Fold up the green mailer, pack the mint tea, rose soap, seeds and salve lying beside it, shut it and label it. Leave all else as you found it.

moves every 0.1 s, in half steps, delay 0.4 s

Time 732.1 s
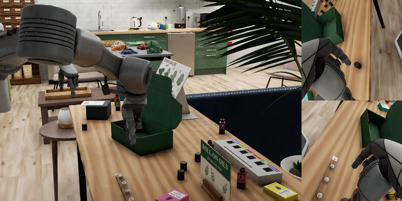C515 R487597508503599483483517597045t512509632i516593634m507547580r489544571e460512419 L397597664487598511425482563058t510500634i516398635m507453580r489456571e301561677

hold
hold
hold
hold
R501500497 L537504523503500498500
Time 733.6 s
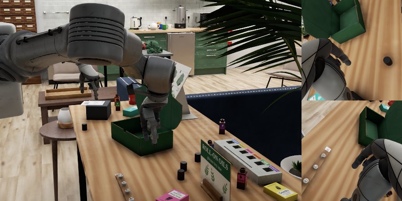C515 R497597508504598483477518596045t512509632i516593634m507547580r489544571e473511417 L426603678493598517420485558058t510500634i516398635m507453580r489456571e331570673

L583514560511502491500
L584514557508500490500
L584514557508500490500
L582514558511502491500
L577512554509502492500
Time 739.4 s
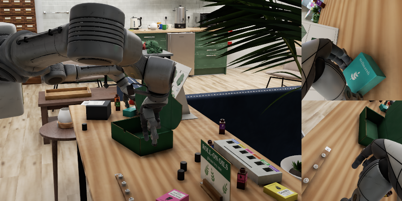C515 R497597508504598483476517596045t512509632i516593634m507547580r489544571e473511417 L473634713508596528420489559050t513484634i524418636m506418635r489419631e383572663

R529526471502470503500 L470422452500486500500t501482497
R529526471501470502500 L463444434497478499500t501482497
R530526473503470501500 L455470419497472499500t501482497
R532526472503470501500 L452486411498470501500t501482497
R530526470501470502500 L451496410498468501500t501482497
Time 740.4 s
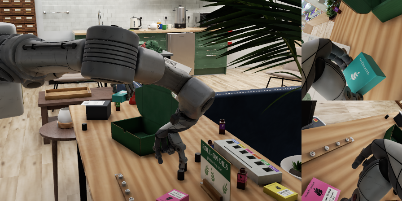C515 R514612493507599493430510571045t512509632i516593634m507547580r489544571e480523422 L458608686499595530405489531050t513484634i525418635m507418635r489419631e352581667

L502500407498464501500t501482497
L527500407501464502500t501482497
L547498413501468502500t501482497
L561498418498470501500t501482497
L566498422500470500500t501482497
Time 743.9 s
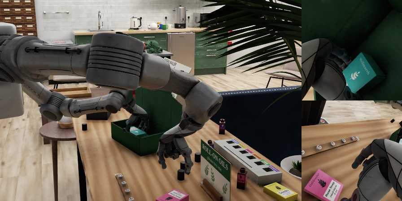C515 R515613492507599493427510568045t512509632i516593634m507547580r489544571e480524422 L480633619476595517417489445050t513484634i525417635m507418635r489419631e391604626

Lt500482497
Lt500482497
L497498502t500482497
Lt500482497
Lt500482497
Lt500482497r501503500
Lt500482497
Lt500488498i499506499m500504499r500502500
Lt500497500i500501500m500501500r499501500
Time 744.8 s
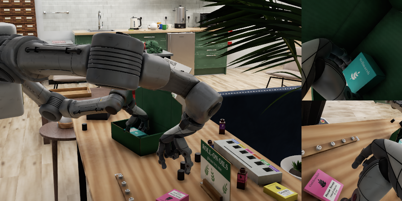C515 R515613492507599493427510568045t512509632i516593634m507547580r489544571e480524422 L480634619476596517417489445050t513484634i525417635m507418635r489419631e391604626

Lt500501500i500499500m500499500r499500500
Lr500499500
Li500499500m500499500r500499500
Lt500501500i500499500m500499500r500498500
Lt500503500i500496500m500496500r500496500
Lt499505500i500494500m500494500r500492500
Lt500503500
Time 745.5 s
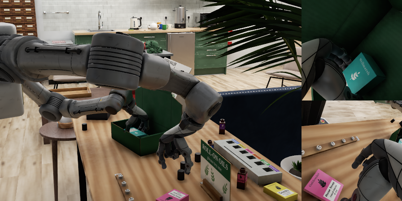C515 R515613492507599493427510568045t512509632i516593634m507547580r489544571e480524422 L480633619476596517417489445054t513486634i525416635m507416636r489417632e391604626

Lt500501500
Lt500499500
hold
Lt500499500
hold
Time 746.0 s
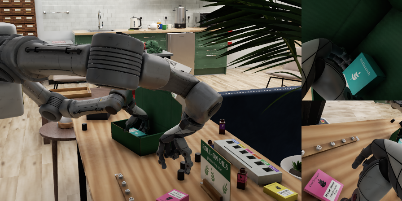C515 R515613492507599493427510568045t512509632i516593634m507547580r489544571e480524422 L480633619476596517417489445064t512490634i525410635m507410636r489409632e391604626

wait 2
Rt499497501i501504501m499500507r500499502
Rt498491502i504508503m498506527r500499519
Rt497485502i506515502m498533548r498516546
Rt498485500i506512500m497558544r498551555
Ri505509499m500555524r498564537
Rm503529505r501551512
Rm503513500r502522499
Rr502510499
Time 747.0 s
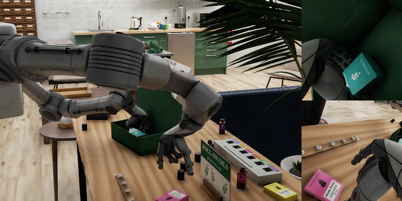C515 R515613492507599493427510568083t509493634i522608636m503578630r487560620e480524422 L480633619476596517417489445063t512489634i525410635m507410636r489409632e391604626

R496502498t500503501i500496501m501496500r501499499 L497486499
R491514489t501507501i500493501m500490500r500494500 L497452499
R488524482t501509501i500490500m500489500r500489500 L498420501
R488528479t502510500i500490500m500490500r500489500 L498402501e535466513
R488530479t501509500i500491500m500495500r500495500 L490404507499502498500e526466521
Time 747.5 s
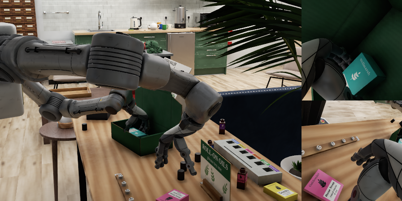C515 R515614492507599493427510568104t509491633i525611635m507610636r489611632e480524422 L480632619476596517417489445063t512489634i525410635m507410636r489409632e391604627

R488532479t500502500i500497500m500496500r500496500 L470422530495512496500
R488532482t500502500i500498500 L448446552491524494500
R491536489t500502500i500500499 L433466565488528493500
R492544496t500497500i500502500 L428478568487530492500
R496548498t500500499i500499500r500499500 L430482569486532490500
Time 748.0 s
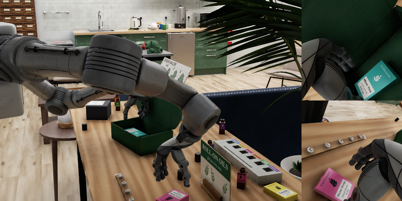C515 R513622487507599493427510568076t511504634i525596636m507597635r489598631e479526421 L478610621479596516415490448063t512489634i525410635m507410636r489409632e394598632

R497542499t500501500i500497500m500499500e511524509 L430482569486532490500
R497522499t501515500i499490500m500496499 L430482569487532492500
Rt500501500i500500499m500501500 L429482570487530492500
Rt500499500i500503500m500502500 L429482570486530490500
L438484561487528492500
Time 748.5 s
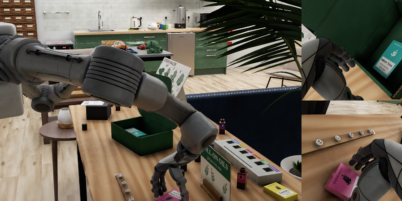C515 R512634485507600493427510568075t511504634i525595636m507595636r489596631e480532422 L460603639491599509403494477063t512489634i525410635m507410636r489409632e369600648

L464492536492516496500
hold
R500500500500502500500
hold
L497498499
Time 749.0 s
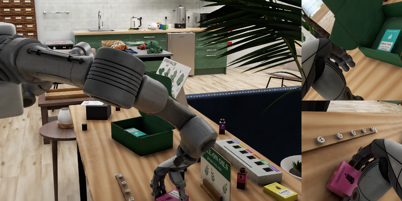C515 R511635485508599493427510568073t511507634i525596635m507596635r489596631e480532422 L445599654500600500400500503063t512489634i525410635m507410636r489409632e347597656

hold
hold
R496496501
hold
hold
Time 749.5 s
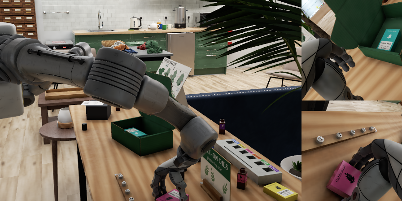C515 R512635485507599493428510569073t511507634i525596636m507596635r489596631e480532422 L445599654500600500400500502063t512489634i525410635m507410636r489409632e347596656

Rt500498500m500499500
R498498501t500502500i500496500m500496500r500496500
Ri500495500m500495500r500495500
Rm500495500r500495500
Rt500503500i500495500m500495500r500495500
Ri500495500m500495500r500495500
Rt500503500i500495500m500495500r500495500
Rt501503500i500495500m500495500r500495500
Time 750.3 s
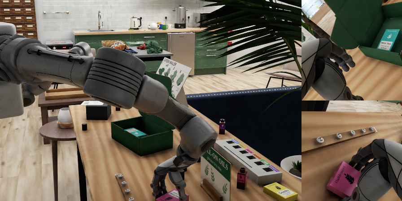C515 R511635485507599493428510569067t512508634i525591636m507591635r489591631e480532422 L445600654500600500400500502063t512489634i525410635m507410636r489409632e347596656

Ri500495500m500495500r500495500
Rt501504500i500495500m500495500r500495500
Rt500500499i500495500m500500499r500495500
Rt500505500i500498500m500499500r500495500
Rt501512499i500496499m500498499r500499500
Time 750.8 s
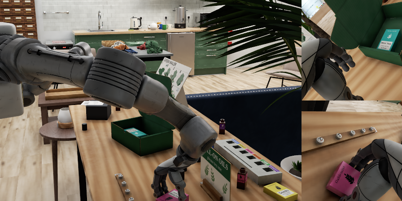C515 R511635485507599493428510569055t512512634i525584636m507583635r489583631e480532422 L445600654500600500400500502063t512489634i525410635m507410636r489409632e347596656

Rt501520498i499493498m500495499r500498499
Rt501519498
Rt501520497i499490498m500494499
Rt501519498m500493499
Rt501519498
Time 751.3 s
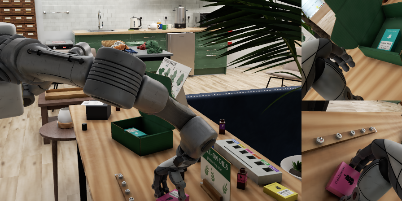C515 R511635485507599493428510569052t512513634i525581635m507582635r489581631e480532422 L445600654500600500400500502063t512489634i525410635m507410636r489409632e347596656

Rt501519498
R497496499t501519498
R498474501t501519498
R497442502t501519498
R494418516500502500500t501519498
R492410534500508500500t501519498
R490418553500516500500t501519498i500490499
R486432569500524500500t501519498
R486452577500530500500t501519498
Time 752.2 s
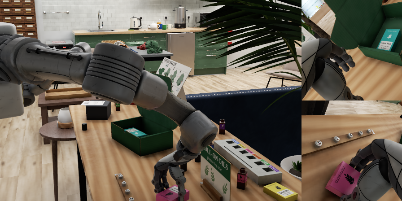C515 R511627486508599493428510569052t512514634i524581635m507581635r489581631e479526420 L445600654500600500400500502063t512489634i525410635m507410636r489409632e347596656

R485472578501532502500t501519497
R485486578501534502500t501519497
R485494578502536499500t501519497e522514522
R485498578502536499500t501519497
R485498578502536499500t501519497
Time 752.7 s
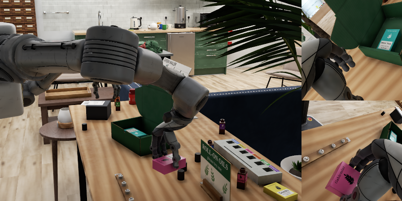C515 R509609503506599491444511582051t512513634i525581635m507581635r489581631e480522422 L445600654500600500400500502063t512489634i525410635m507410636r489409632e347596656

R485500575502536499500t501519497
R485498575503534498500t501519498
R484498576503534498500t501519498
R485498578502536499500t501519498
R485500578502536499500t501519497
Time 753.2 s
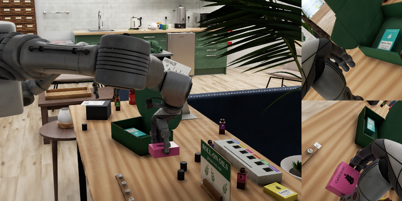C515 R505608524502599489475511596051t513514634i525581636m507581635r489581631e486528429 L445600654500600500400500502063t512489634i525410635m507410636r489409632e346596656

R485500575502536499500t501519497
R485500575502536499500t501519497
R485500575501534497500t501519498e526556567
R485500575501534497500t501519498e524554575
R486498577501536497500t501519498i499490498e521552582
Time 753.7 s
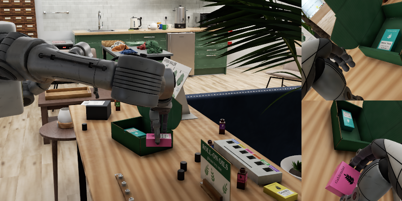C515 R502608545498599489508511599051t513514634i525581636m507581635r489581631e493541440 L445600655500600500400500502063t512489634i525410635m507410636r489409632e346596656

R486498577501536497500t501519497r500498500
R485500575500536500500t501519497 L497498499
R485502575500534500500t501519498
R485500575501534497500t501519498r500497499
R485500575501536497500t501519498
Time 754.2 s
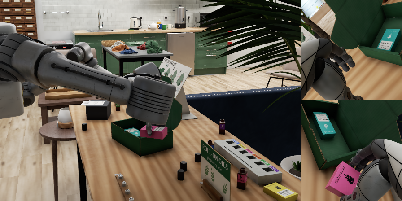C515 R498608566495599491541511591051t513513634i525581635m507581635r489581631e499555461 L445600655500600500400500502063t512489634i525410635m507410636r489409632e347596656

R485498575499536498500t501519498
R485500575499534498500t501520498r500498500
R484500573499534498500t501520498
R489500551499524498500t501519497e489508573
R495500521501510497500t501519497e495500532
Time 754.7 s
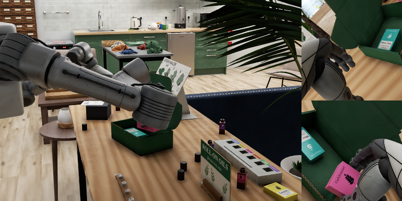C515 R495608587492599493569511572051t512513634i525581635m507581635r489581631e500565488 L445600655500600500400500502063t512489634i525410635m507410636r489409632e347596656

Rt501519497
Rt501519498r500497499
Rt501519498
R499498498t501519498
Rt501520497r500498500
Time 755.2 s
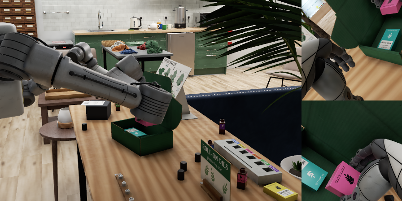C515 R493608600491599494583510555051t513513634i525581635m507581635r489581631e497567502 L445600655500600500400500502063t512489634i525410635m507410636r489409632e347596656

R499498496t501520497
Rt501520497
R501498497t501519498
Rt501519498
R499498498t501519498
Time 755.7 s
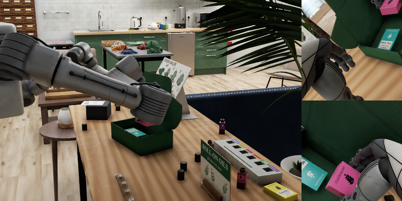C515 R493608600492599494583510556051t513513634i525581635m507581635r489581631e497567502 L445600655500600500400500502063t512489634i525410635m507410636r489409632e347597656

R499508498t501519498
R499536498t501519498r500497499
R499562498t501519498
R501572497t501519497
R501568497t501520497r500498500
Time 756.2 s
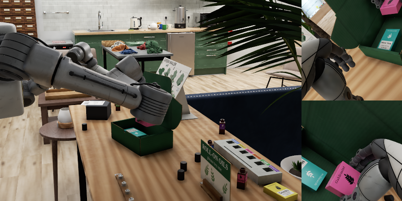C515 R493609600492600494583510556051t512513634i525581635m507581635r489581631e497568502 L445600655500600500400500502063t512489634i525410635m507410636r489409632e347597656

R498556497t501520498e488524496
R498544497t501519498e492516498
R501538497t501519498
R499532498t501519498
R499516498t501519498
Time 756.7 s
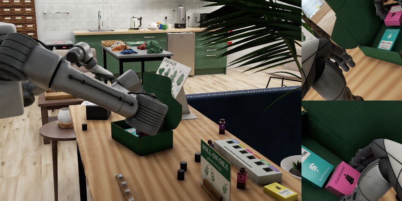C515 R493626600491599494582511556051t513513634i525581635m507581635r489581631e493576501 L445600655500600500400500502063t512489634i525410635m507410636r489409632e347596656

Rt501519498
Rt501520498
Rt501520498
Rt501519498r500497499
Rt501517498i499491499
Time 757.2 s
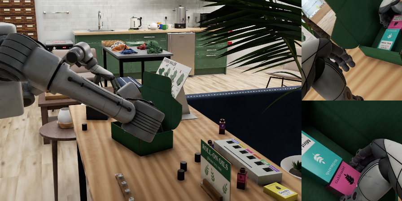C515 R493634600492599494582510556051t512513634i525581635m507581635r489581631e492579500 L445600655500600500400500502063t512489634i525410635m507410636r489409632e347597656

Rt500508499i500496499m500497499r500499500
Rt500499500i500501500m500501500r500501500
hold
Ri500501500m500501500r500501500
Rt500499500i500501500m500501500r500501500
Rt500499500i500502500m500502500r500503500
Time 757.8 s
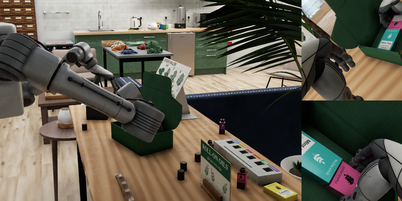C515 R493634600492599494582510556053t512512634i525581635m507582635r489582631e492579500 L445600655500600500400500502063t512489634i525410635m507410636r489409632e347597656

Rt499496500i500506500m500506500r500507500
R499500498i500508500m500508500r500509500
Rt500498500
Rt500501500
Rt500503500
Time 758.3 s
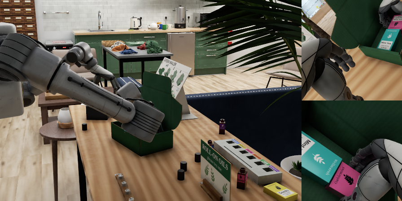C515 R493634600492599494583510556059t512510634i525585635m507585635r489586631e492579500 L445600655500600500400500502063t512489634i525410635m507410636r489409632e347597656

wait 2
R501458494
R501416494
R501398497e526448509
R501394497e527442511
R503390493498500501500e524442510
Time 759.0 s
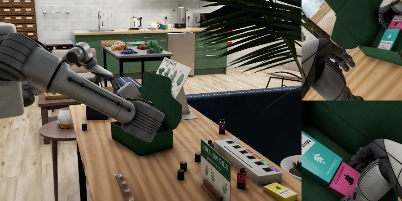C515 R493633600492599494583510556065t512510634i525591635m507591635r489592631e492578500 L445600655500600500400500502063t512489634i525410635m507410636r489409632e347597656

R504390488e522444507
R507392481e522442497
R513396469
R524414450500500500500
R534436429
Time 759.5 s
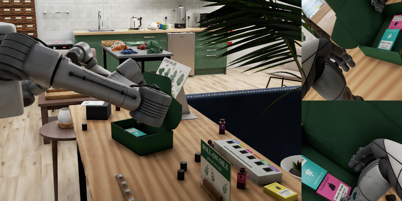C515 R494605599492599494583510555065t512510634i525591635m507591635r489592631e499564501 L445600655500600500400500502063t512489634i525410635m507410636r489409632e347596656

R542462412500502500500
R546484404501502497500
R547496401e496484390
R547498401e490478391
R552498405500502500500
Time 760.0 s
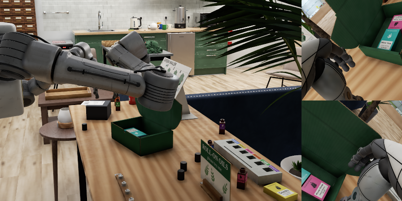C515 R500583586492600495583509555065t512510634i525591635m507591635r489592631e503553487 L445600655500600500400500502063t512489634i525410635m507410636r489409632e347596656

R555498410502502499500
R564498416
R571498423501500497500
R578498430501502497500
R585498436
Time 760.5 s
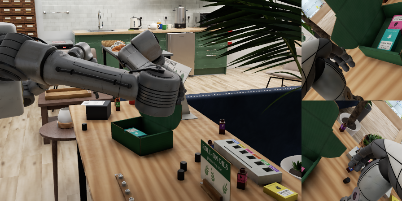C515 R514582560493600496583508555065t512510634i525591635m507591635r489592631e499548457 L445600655500600500400500502063t512489634i525410635m507410636r489409632e347596656

R587498439501502497500
R586498442e487478470
R586498442502502496500
R586496442
R585496440
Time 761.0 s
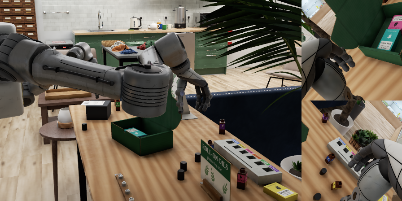C515 R536582540494600497584506554065t512510634i525591635m507591635r489592631e493542441 L445600655500600500400500502063t512489634i525410635m507410636r489409632e347596656

R585498440501502497500
R586498442501502494500
R586498442
R585504443
R583512444501502497500
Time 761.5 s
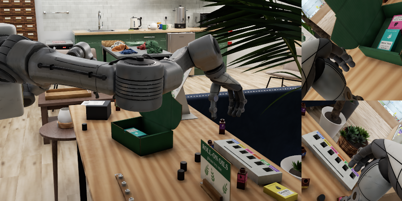C515 R561582524495600498584505553065t512510634i525591635m507591635r489592631e491538437 L445599654500600500400500502063t512489634i525410635m507410636r489409632e347597656

R575534450
R565556456499502496500
R553578467501502494500
R539592476e510542537
R530598480
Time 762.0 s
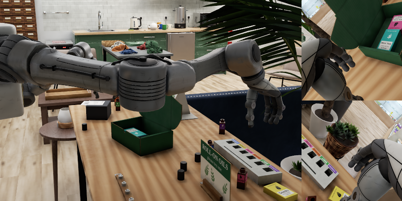C515 R585585507497600499585503553065t512510634i525591635m507591635r489592631e494540442 L445600654500600500400500502063t512489634i525410635m507410636r489409632e347597656

R525590483
R513558491
hold
hold
hold
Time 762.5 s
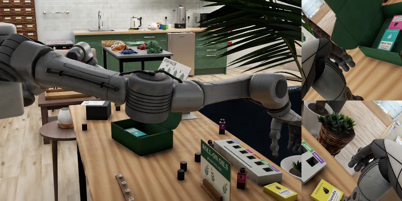C515 R598608499499600500585501552065t512510634i525591635m507591635r489592631e497551452 L445599654500600500400500502063t512489634i525410635m507410636r489409632e347597656

hold
R497500502
R496500505
hold
R495496503
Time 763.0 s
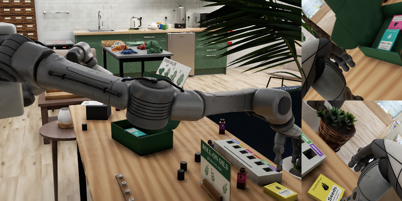C515 R600613498499600500586500552065t512510634i525591635m507591635r489592631e497553453 L445599654500600500400500502063t512489634i525410635m507410636r489409632e347597656

hold
hold
R487536509501502497500t500499500i500502500m500501500r500501500
R478572515501504497500t499497500i500504500m500504500r500503500
R480578513500504500500
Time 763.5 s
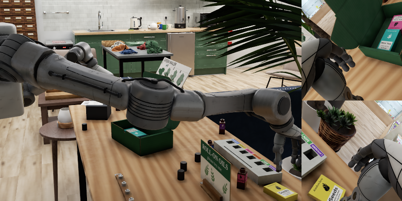C515 R599613499499600500586501552065t512510634i525591635m507591635r489592631e497553453 L445599654500600500400500502063t512489634i525410635m507410636r489409632e347597656

R488562508
R492556503
R496546501
R496526501
R496506501
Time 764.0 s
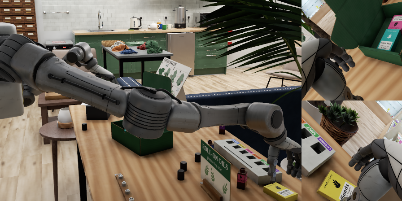C515 R597627501500600500587500550071t512508634i525595635m507595635r489595631e495561455 L445599654500600500400500502063t512489634i525410635m507410636r489409632e347597656

hold
hold
hold
hold
R497494499
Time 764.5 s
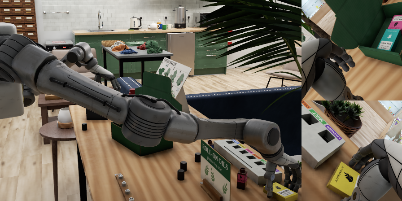C515 R596636501500600500587500550071t511507634i525595635m507595635r489595631e494565457 L445599654500600500400500502063t512489634i525410635m507410636r489409632e347597656

hold
R497494499
R497496499
hold
Ri500498500m500498500r500498500
Rt501504500i500495500m500495500r500495500
Rt501503500
Rt501503500i500495500m500495500r500495500
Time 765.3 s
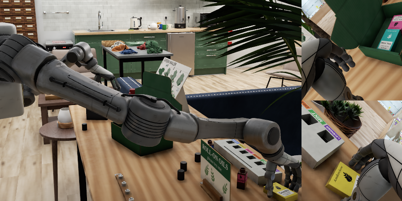C515 R596635501500600500587500550071t511507634i525594635m507595635r489595631e495564457 L445600654500600500400500502063t512489634i525410635m507410636r489409632e347597656

Rt501503500i500495500m500495500r500495500
Ri500495500m500495500r500495500
Rt501504500i500495500m500495500r500495500
Rt501504500i500495500m500495500r500495500
Rt501504500i500495500m500495500r499495500
Rt500499500i500499500m500495500r499495500
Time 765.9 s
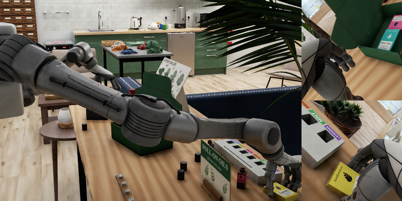C515 R596635501500600500587500550058t512512634i525586635m507587635r489586631e495564457 L445600654500600500400500502063t512489634i525410635m507410636r489409632e347597656

Rt500505500i500498500m500499500r500499500
Rt501513499i499495499m500499499r500499500
Rt502520497i499491498m500498498r500498500
Rt501519497m499496498
Rt501519497i499489498m499493499r500497499
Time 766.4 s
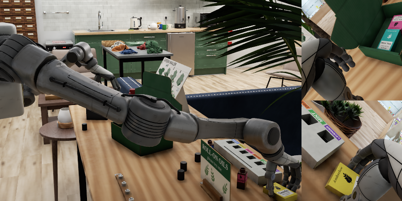C515 R596635501500600500587500550053t512513634i525582636m507581636r488581631e495564457 L445600654500600500400500502063t512489634i525410635m507410636r489409632e347597656

Rt501518497
Rt501518497
Rt501518498m500494499
Rt501519498
R497490499t500519498 L496500508500498500500
R496462501t500519497 L485504546500486500500
R494430502t500519497 L475510584500474500500
